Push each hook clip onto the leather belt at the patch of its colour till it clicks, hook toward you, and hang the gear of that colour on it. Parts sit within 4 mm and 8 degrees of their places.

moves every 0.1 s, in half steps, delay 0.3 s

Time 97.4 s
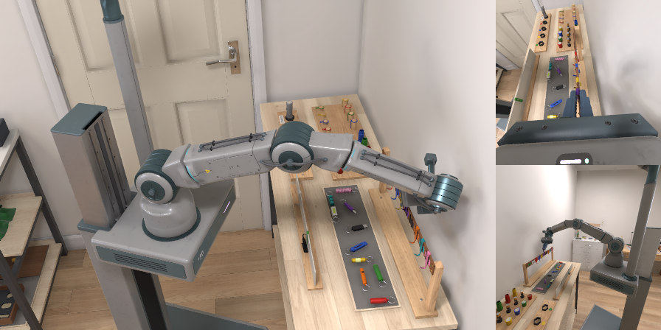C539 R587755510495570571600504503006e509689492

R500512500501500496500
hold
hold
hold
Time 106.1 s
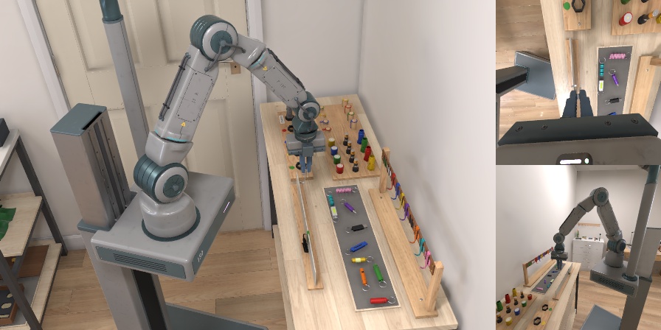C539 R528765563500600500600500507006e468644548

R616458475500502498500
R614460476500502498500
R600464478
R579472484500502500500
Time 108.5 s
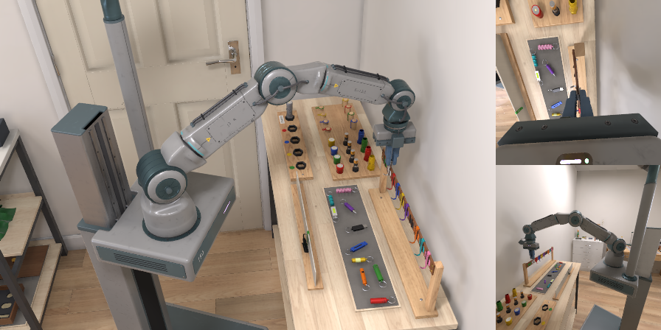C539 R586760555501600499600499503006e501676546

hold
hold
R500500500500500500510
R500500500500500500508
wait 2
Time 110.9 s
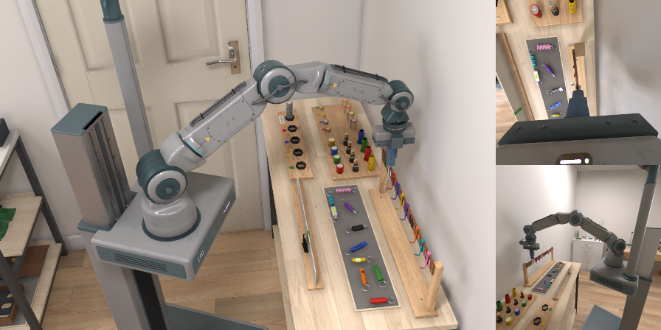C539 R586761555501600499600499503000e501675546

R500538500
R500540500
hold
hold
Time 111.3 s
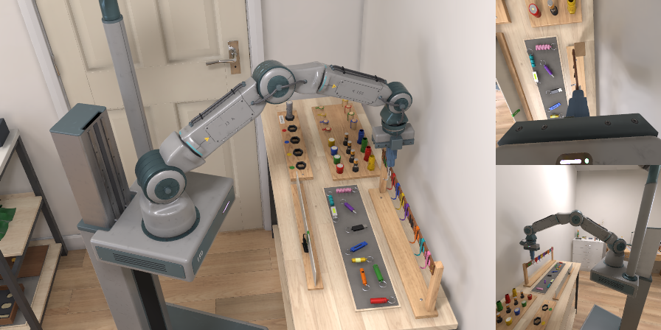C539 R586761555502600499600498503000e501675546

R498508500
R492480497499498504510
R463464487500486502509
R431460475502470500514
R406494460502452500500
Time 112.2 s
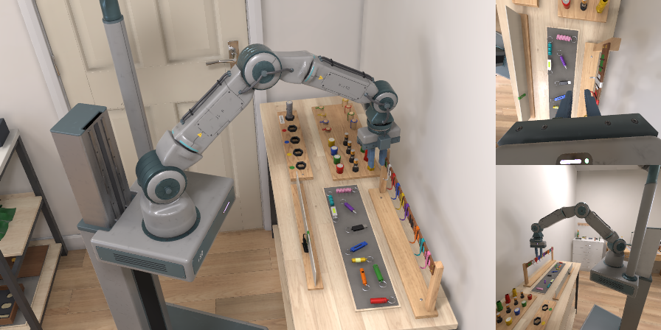C539 R568759548501600500594499534038e490658540

R396552442504430499510
R396552442504430499500
R397552440504430499500
R396552442504430499500
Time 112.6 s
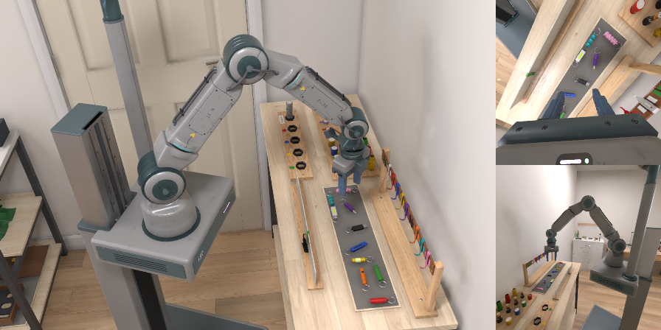C539 R547769536501600504566496575064e483649528

R400550443504432497500
R410544450502440496500
R425536458502450496500
R457522476502470498500
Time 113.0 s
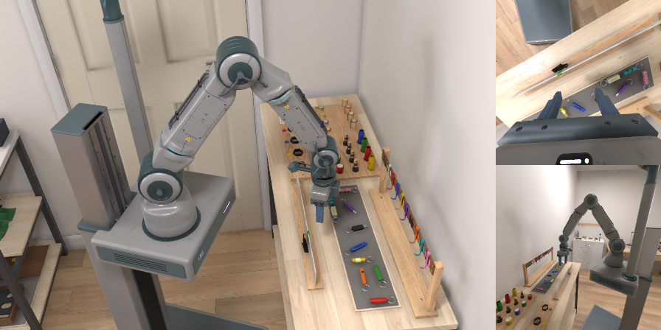C539 R528779525500600507528493596064e480646519

hold
R498502500
R500500500
R500504500
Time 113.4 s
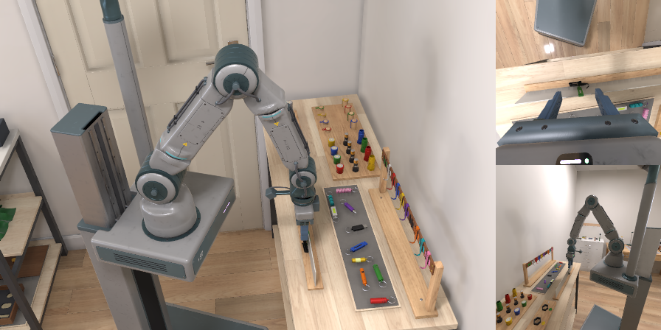C539 R515785518500600509499491600064e479646508

R500522500498500500500
R499544504496500499500
R499558508496502499500
R501560506
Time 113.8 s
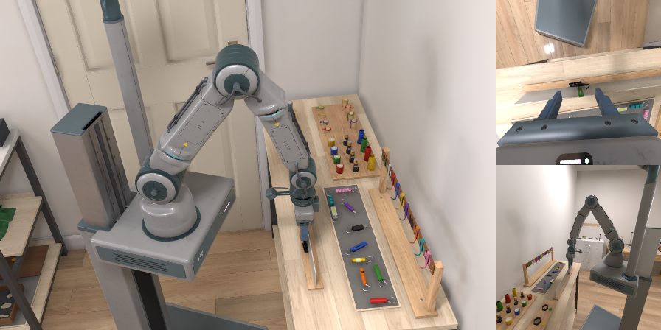C539 R515785519500600509499491600064e480646508

R499552506498502498500
R499540504
R499532504
R502526502
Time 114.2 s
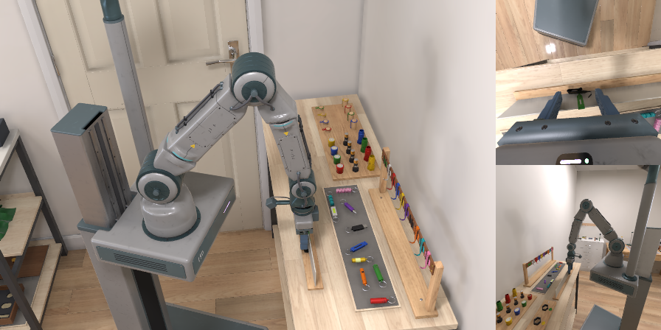C539 R515797520500600507500493600064e488653511

R502516500
hold
hold
R498500500500500500487
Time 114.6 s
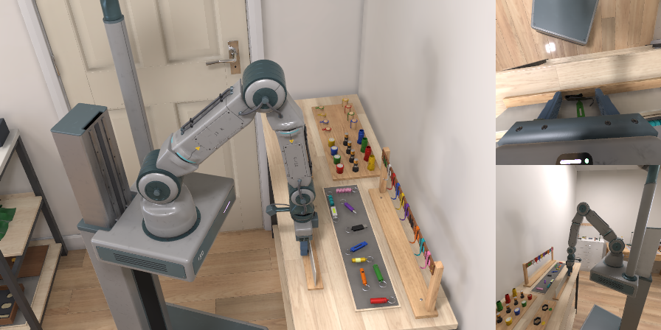C539 R515803520501600506500494600064e494658512

hold
hold
hold
R500500500500500500494
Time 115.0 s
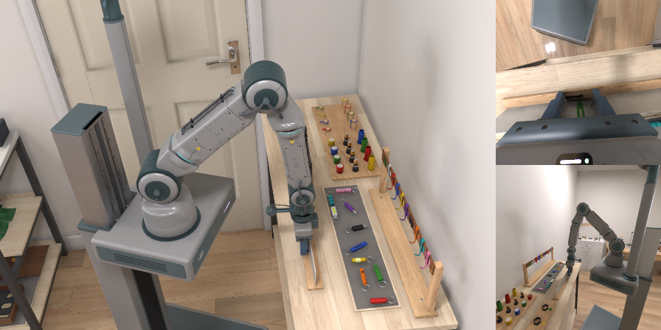C539 R515804520501600506500494600055e494659512

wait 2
R500472498
R500442498
R498410498
R498394498
R500382498500502502500
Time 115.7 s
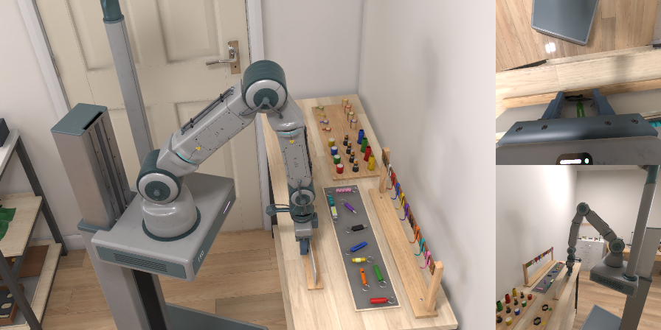C539 R515800520501600506500494600055e490654512

R504380501502508502500
R521388507507528507500
R541402509515552512500
R559432514520572519500
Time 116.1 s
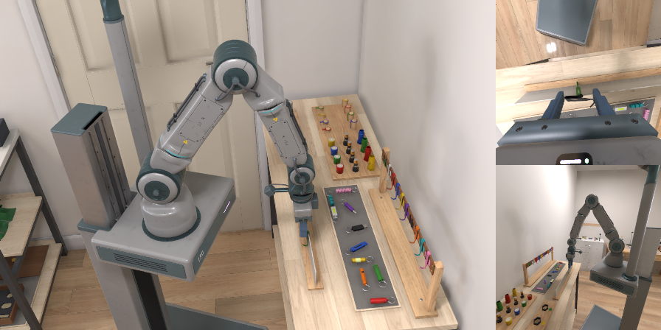C539 R515781520501600506501494600055e476643512

R566460517523582523500
R570482517522586529500
R573494515520584533500
R570508517518582535500
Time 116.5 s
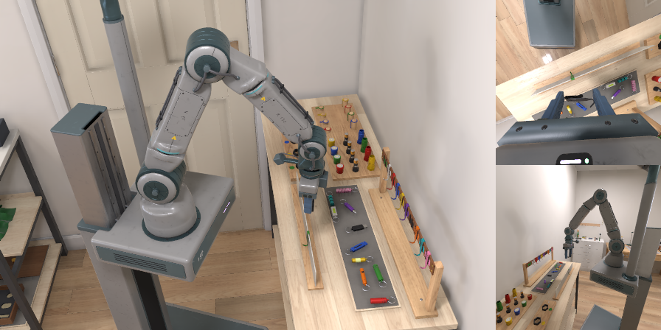C539 R524760522496598517540486590055e467638511

R568522517518580537500
R562550516515574538500
R555578511512564536500
R535604509507540523500
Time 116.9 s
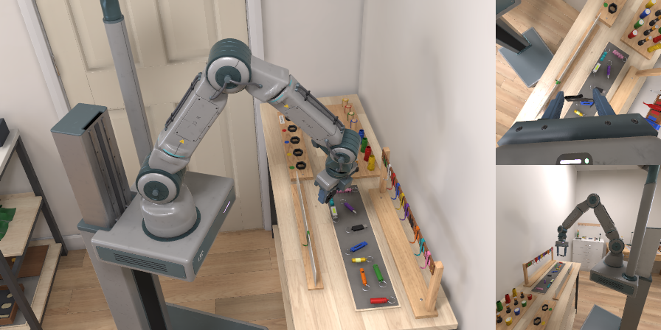C539 R539760526489593535587491549055e481647510

R516616504503518508500
R504618501
R500612498500502500500
R500594500
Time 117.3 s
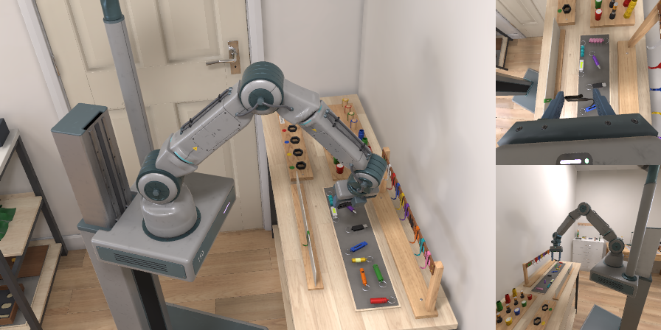C539 R548777528485587547599510513055e498663507

R500572500
R500548500
R500532500
R500516500
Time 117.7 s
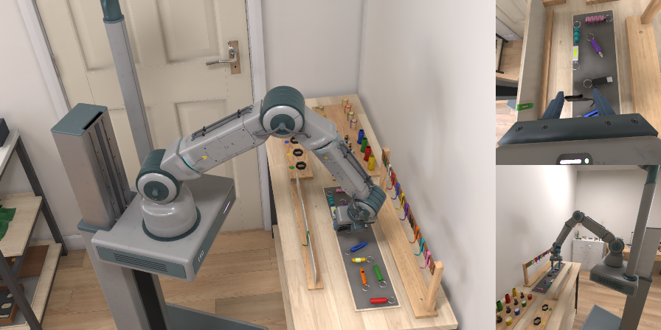C539 R548798528485587547599510512055e506676505

R498506500500500498510
R500500498500500498507
R500498498500500500500
hold
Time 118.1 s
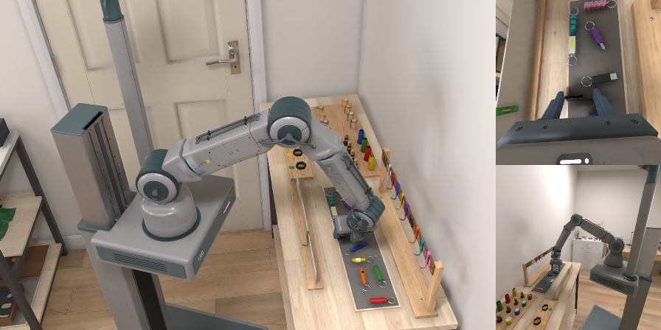C539 R548804528486587547599510512058e508679504

hold
hold
R500500500
hold
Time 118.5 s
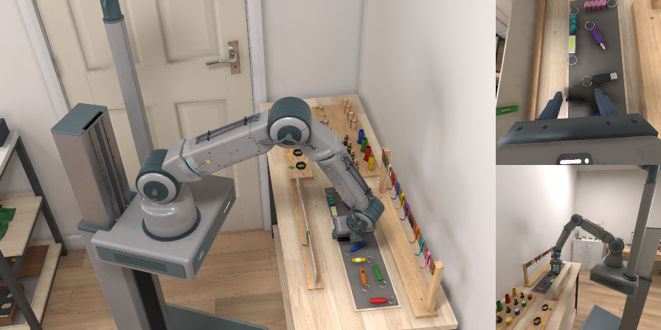C539 R548804528486587547599509512062e508679504

hold
R501476494499494492500
R501456490496484481485
R497460490491468463500
R493482495485454446482
R490494497478444437500
R488496496474442438488
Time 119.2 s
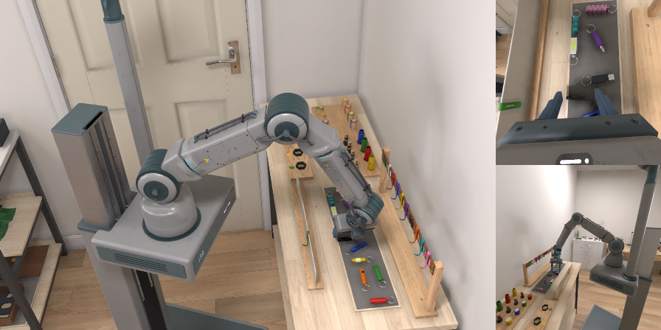C539 R549799526491589545598501519047e503672503

R488498496469442442500
R488498496465442443492
R490496497461442445500
R490494497456442448500
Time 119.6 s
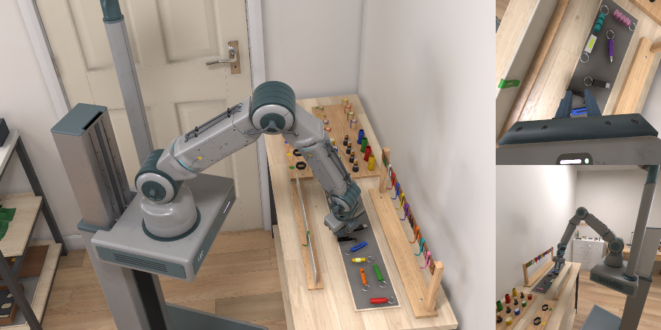C539 R546797526516594531576469557023e496664497

R490496499452444451500
R488496500449446455500
R490494499451454459500
R492492497456464466500
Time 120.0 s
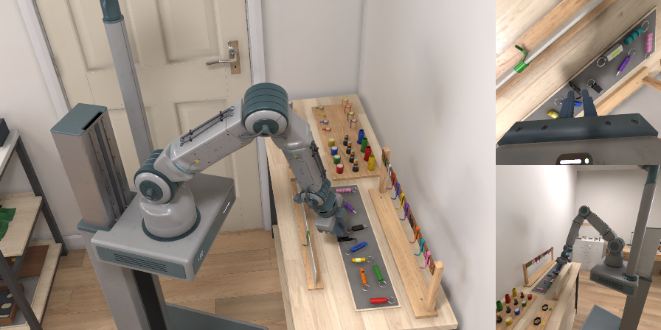C539 R544797525538591517537468587015e494662494

R496496498472478480500
R498498500
hold
hold
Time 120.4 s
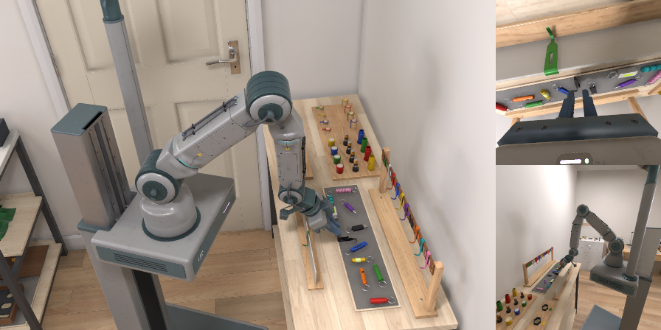C539 R542795525561579503496499600015e497662508

R504518499500502500500
R510536497
R510540497e530540490
R510532499500502500500
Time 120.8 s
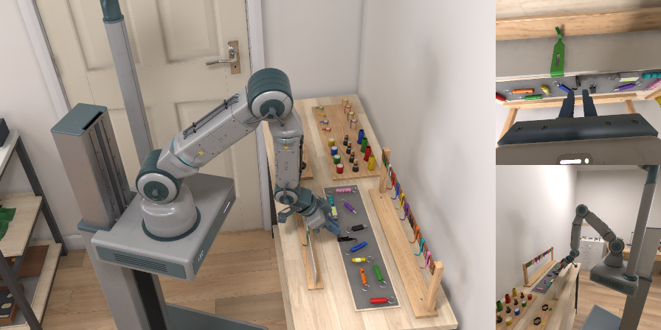C539 R542795525562579503495501600015e498663509

R506526499
R508522501
R504514501
R502504500
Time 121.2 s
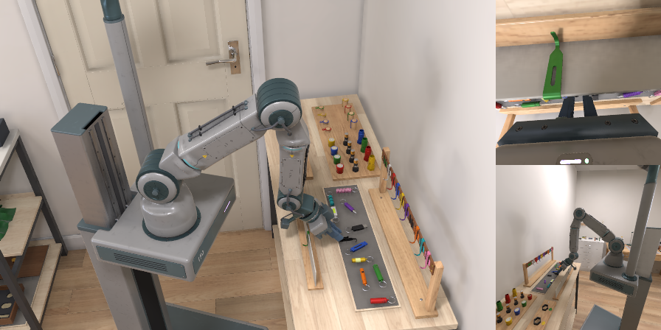C539 R544803524562579502496501600015e503670508

hold
R500498500502500500492
hold
R500500498500500500500
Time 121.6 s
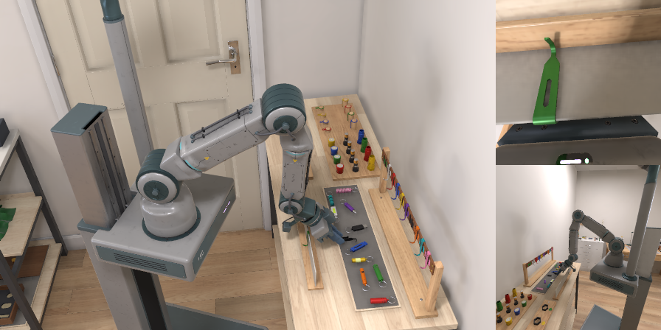C539 R545805524562579502496501600015e504672508

R500500500500500500497
hold
hold
R500500500500500500507
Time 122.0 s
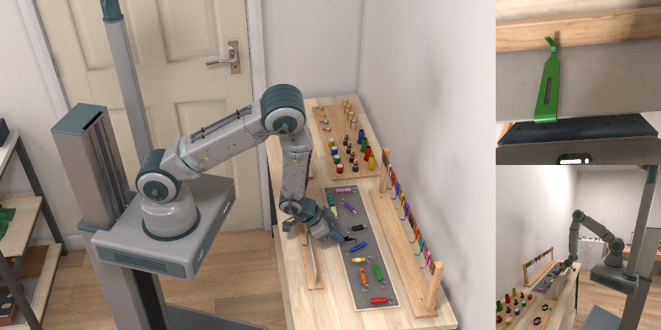C539 R545805524562579502496501600006e504672507

hold
hold
hold
hold
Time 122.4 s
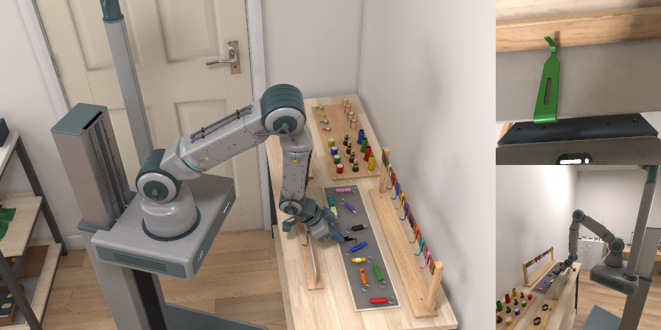C539 R545805525561579502496500600006e504672507

R494474497502502502500
R495446493509506505500
R508430483530518514500
R528430471553530527500
R541432463564538536500
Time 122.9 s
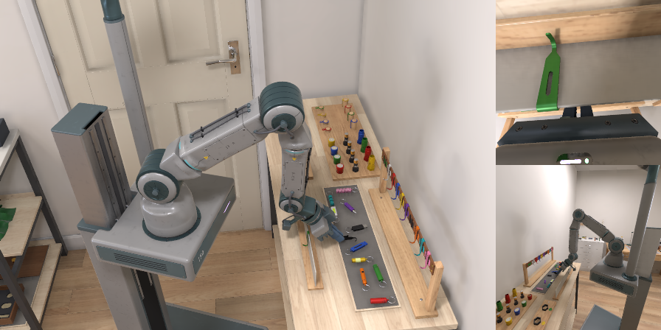C539 R544800524560580503498498600006e500667506

R543432461565542541500
R543432463563544544500
R545430463560544548500
R545430463558544552500
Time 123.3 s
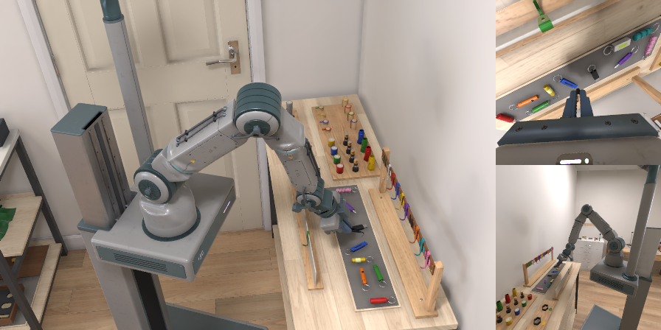C539 R551786518545586523528462588006e487659483

R545430465556542554500
R543430465551542559500
R543428465548540563500
R543428465546538566500
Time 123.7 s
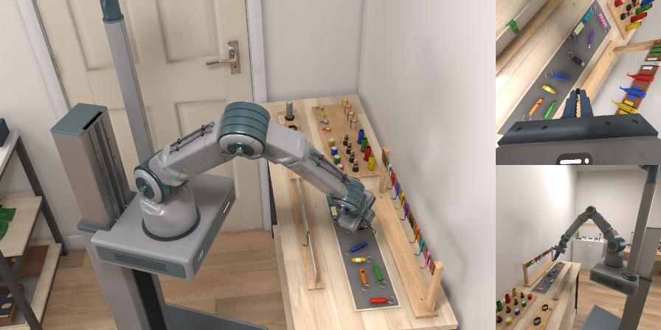C539 R559774511528585545563448558006e482660473

R541430465542536566500
R537436466536530563500
R530446474529524556500
R518468484518512535500
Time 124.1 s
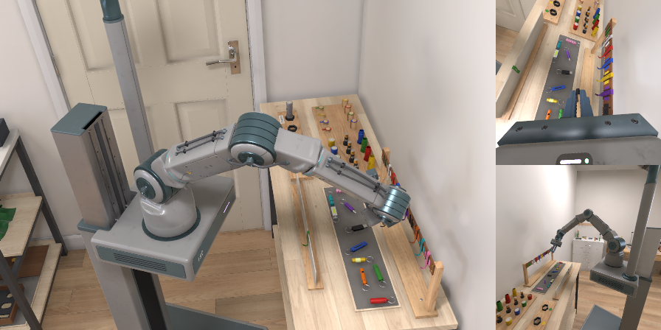C539 R569757502506571570596476516006e490670472

R507490495506504513500
R498500502
hold
hold
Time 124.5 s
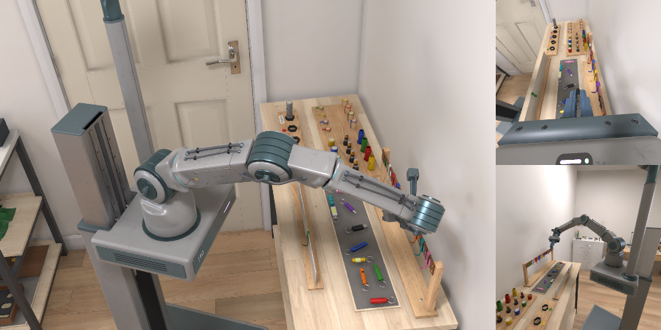C539 R574749498497561579600501504006e496679472

R520504501
R540506503
R556510505500500502500
R556510505
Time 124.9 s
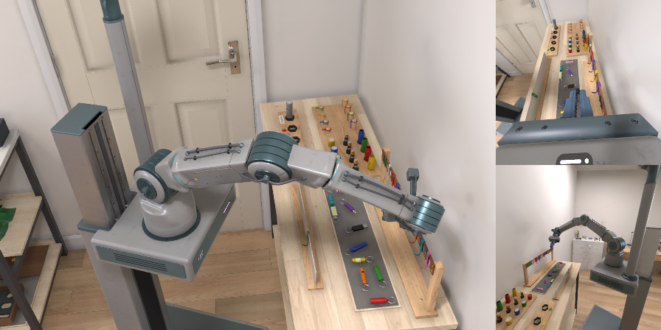C539 R574749499497561579600500503006e497680472

R546512504
R532514502500502500500
R518518500
R508520499
